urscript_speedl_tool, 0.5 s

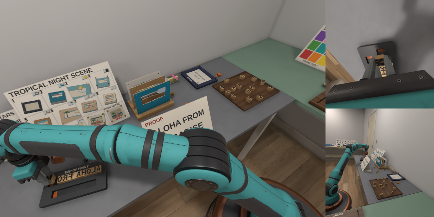R -462 574 206, 5 98 -17, -27 18 95, 24. Base. Camera 632, -4 73 68, 100 6 0

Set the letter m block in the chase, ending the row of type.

speedl(in_tool([0.002, 0.001, 0.012, 0.00, 0.00, 0.01]), a=5)
rq_move(255)
set_base([0.000, 0.000, 0.000])
